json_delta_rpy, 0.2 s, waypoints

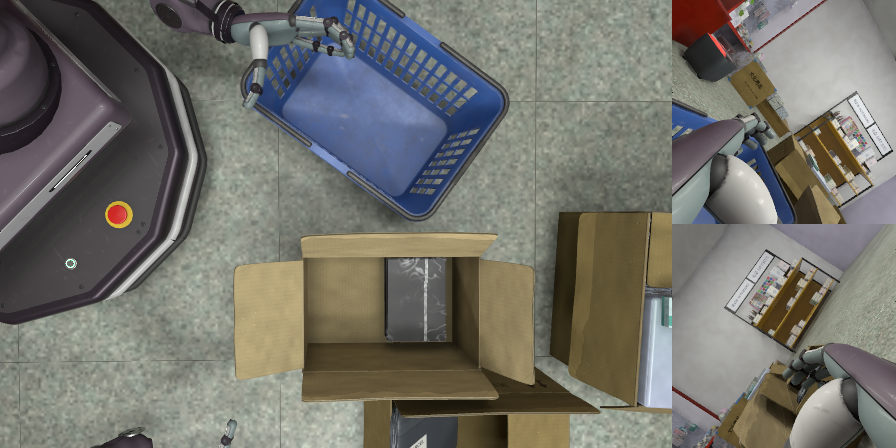R 680 -51 293, -5 99 14, 100 5 4, 114, tips 15 -24 137, 21 109 141, 4 109 141, -13 110 136, -28 111 118. L 304 436 343, 95 -29 7, -29 -96 -2, 114, tips 15 48 121, 21 -133 124, 4 -133 124, -13 -133 120, -30 -129 105. Camera 473 316 1076, 3 0 -100, 71 70 2

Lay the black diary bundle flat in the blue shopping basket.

{"right": {"position": {"x": -0.3, "y": -0.1, "z": -0.1}, "rotation": {"roll": 0.0, "pitch": -0.1, "yaw": 0.0}}, "left": {"position": {"x": 84.8, "y": -34.2, "z": 68.0}, "rotation": {"roll": 8.0, "pitch": 11.3, "yaw": -7.0}, "thumb": {"thumb_x": 0.1, "thumb_y": -4.7, "thumb_z": 2.8}, "index": {"index_x": 0.0, "index_y": 4.5, "index_z": 1.8}, "middle": {"middle_x": 0.0, "middle_y": 2.3, "middle_z": 0.6}, "ring": {"ring_x": 0.0, "ring_y": 1.7, "ring_z": 1.2}, "little": {"little_x": -0.1, "little_y": -2.8, "little_z": -3.0}}}
